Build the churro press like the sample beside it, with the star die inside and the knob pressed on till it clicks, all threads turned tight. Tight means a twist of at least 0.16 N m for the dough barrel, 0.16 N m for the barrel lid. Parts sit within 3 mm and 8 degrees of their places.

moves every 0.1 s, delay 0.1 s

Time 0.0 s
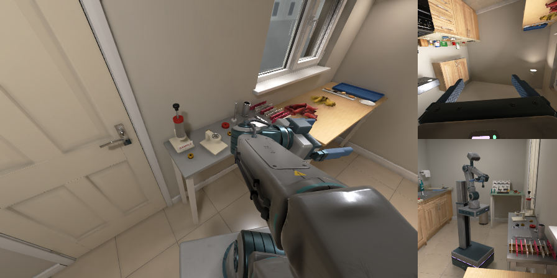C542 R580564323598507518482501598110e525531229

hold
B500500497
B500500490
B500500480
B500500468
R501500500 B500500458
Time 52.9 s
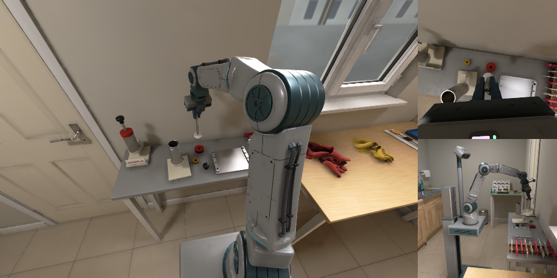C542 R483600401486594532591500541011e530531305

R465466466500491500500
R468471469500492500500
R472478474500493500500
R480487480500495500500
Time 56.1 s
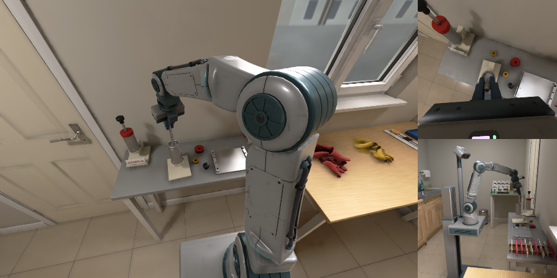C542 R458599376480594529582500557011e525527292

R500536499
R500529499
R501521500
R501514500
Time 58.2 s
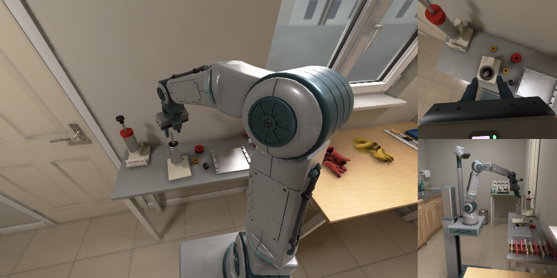C542 R462601372480594528583500556042e526526288

R532514529495500496503
R531527534495501496500
R527536535494501496506
R523541534494501496500
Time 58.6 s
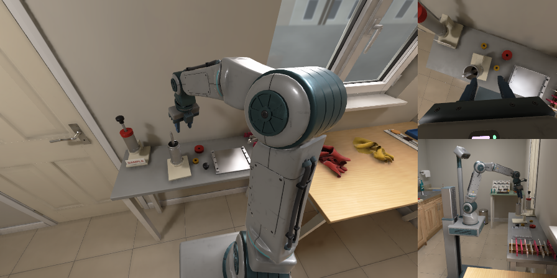C542 R474604381485596522583500556046e528527295

R520544534494501496510
R515546533495500496500
R512548531495500496511
R509549530495501497500
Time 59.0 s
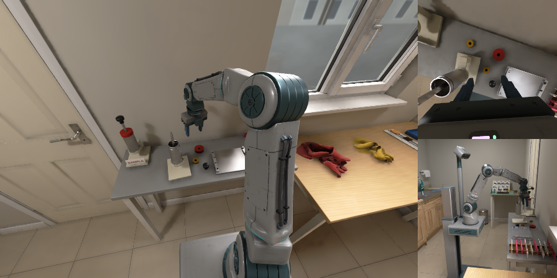C542 R482622395491599513583500555062e529536314

R506549529495501497509
R504549528495501496500e495537543
R501545524495500496500e493536537
R500537519496500497500
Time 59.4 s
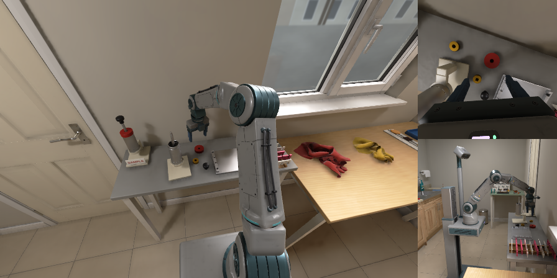C542 R485642407496600506584501554082e527549333

R499527513497500498500
R499518508
R500511506
R500506503500500500500
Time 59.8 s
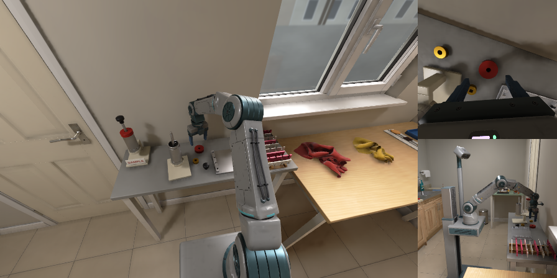C542 R485655413499600500584501554082e524560342

R500503502
R500502501
hold
hold
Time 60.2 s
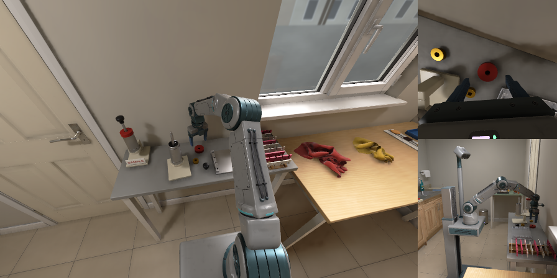C542 R485656414499600500584501554082e524561343

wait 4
R500507500
R500516500
R500528500
R500534500
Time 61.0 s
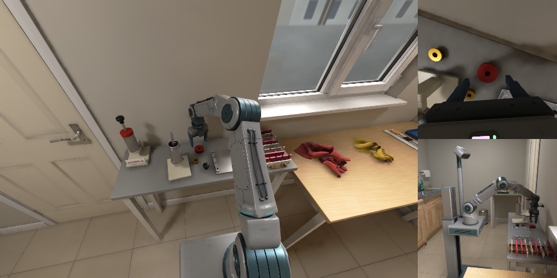C542 R485660414499600500584501554082e524564345

R500531499
R500521500
R500510500
hold
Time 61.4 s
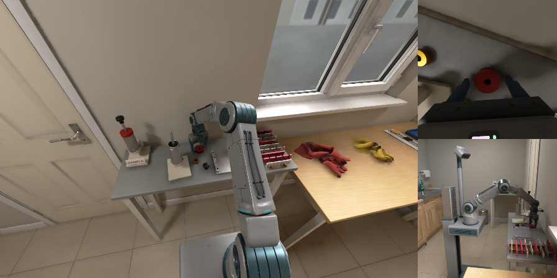C542 R485671414499600500584501554082e523567347

hold
R501500500500501499460
R501500500500501500460
R500500500500500500460
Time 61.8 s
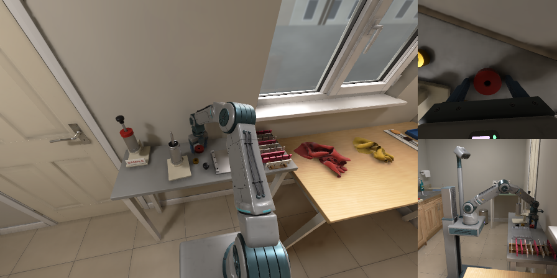C542 R485672414499600500584500554074e522568348

R500499500500500500490
R500500500500500500490
R500500500500500500490
hold
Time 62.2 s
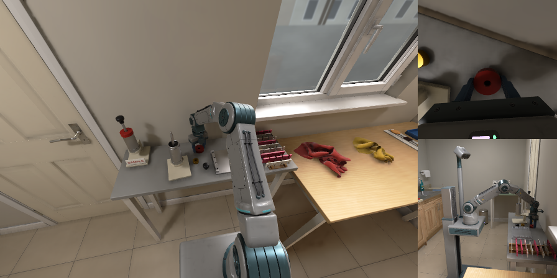C542 R485672414499600500584500554060e523568348

hold
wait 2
R500493500500499500500
R500485499500496500500
R499473498500483500500
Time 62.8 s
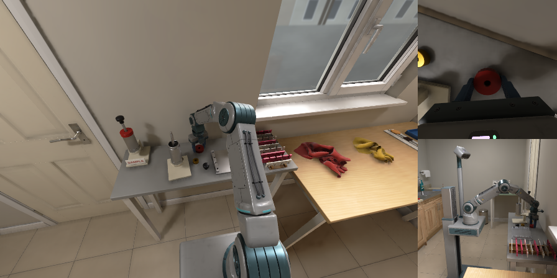C542 R485670414500600500584500554060e523568347

R498465496500468500500
R495456492500456500500
R494451488500449500500
R492449485500446500500e516482487
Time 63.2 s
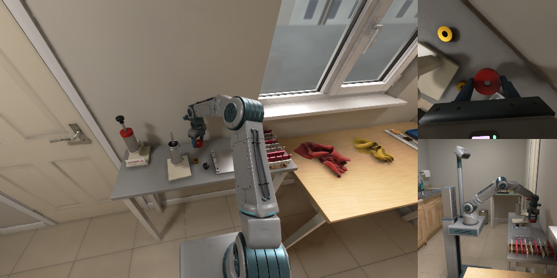C542 R483653411499600501541500591060e527559342

R491450484499445500500
R490451482499445500500
R489450481500445500500
R489451479500445500500
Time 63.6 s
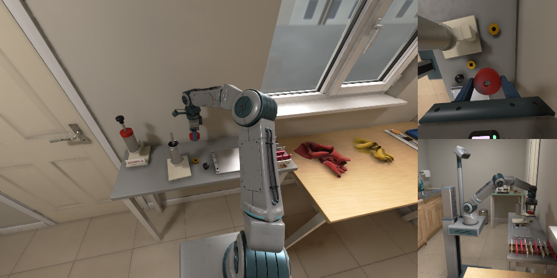C542 R479632404500600500466500594060e533553336

R489452479500445500500
R488453478500445500500
R487454477500444500500e507492491
R486454476500444500500e506494493
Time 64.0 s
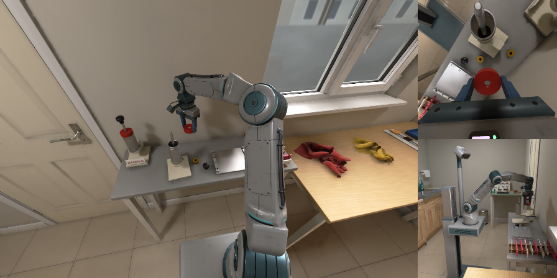C542 R475615396500600501414499552060e535549332

R486456475499445500500
R485457473499445500500
R484460471500447500500
R484471471500453500500
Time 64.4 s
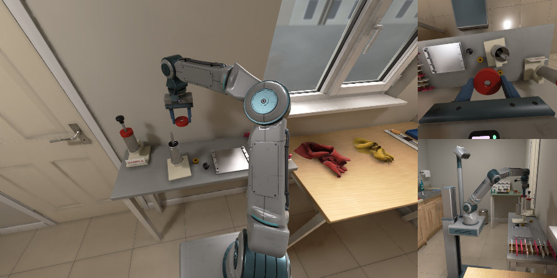C542 R469597386500600500403500477060e536546329

R485483473500460500500
R489501480499467500500
R494514488499472500500
R497518495499480500500
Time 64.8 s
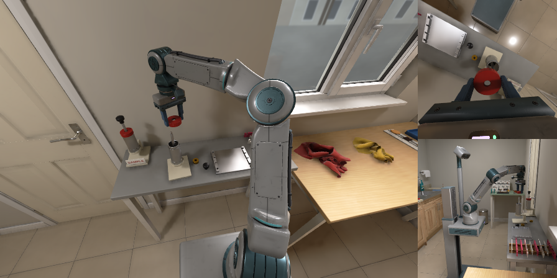C542 R464592376500600500429500430060e536544327

R499513498500486501500e506507508
R500508499500492501500e505506506
R501505500500495500500e503504504
Re501502502
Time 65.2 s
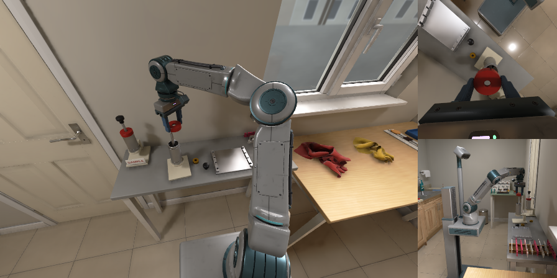C542 R463597375499600500443500418060e539547330

hold
hold
hold
hold
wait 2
